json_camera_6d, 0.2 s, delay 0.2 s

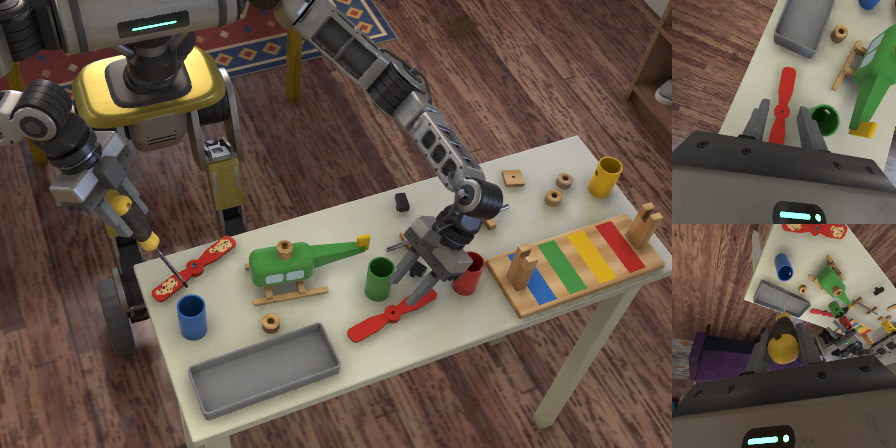R -295 -9 1214, 38 65 66, 39 -76 53, 33. L 119 111 1457, -54 73 43, -55 -69 48, 39. Base. Camera 1308, 7 -60 -79
{"right": {"position": [-0.295, -0.009, 1.214], "rotation": [-0.839, -0.055, 0.541, 0.389, -0.756, 0.527], "gripper": 0.033}, "left": {"position": [0.119, 0.111, 1.457], "rotation": [-0.640, -0.021, -0.768, -0.549, -0.687, 0.476], "gripper": 0.039}, "base": [0.000, 0.000, 0.000]}

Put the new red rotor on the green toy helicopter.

{"right": {"position": [-0.295, -0.009, 1.214], "rotation": [-0.839, -0.054, 0.542, 0.389, -0.756, 0.526], "gripper": 0.023}, "left": {"position": [0.106, 0.146, 1.497], "rotation": [-0.629, -0.030, -0.777, -0.553, -0.685, 0.474], "gripper": 0.039}, "base": [0.000, 0.000, 0.000]}
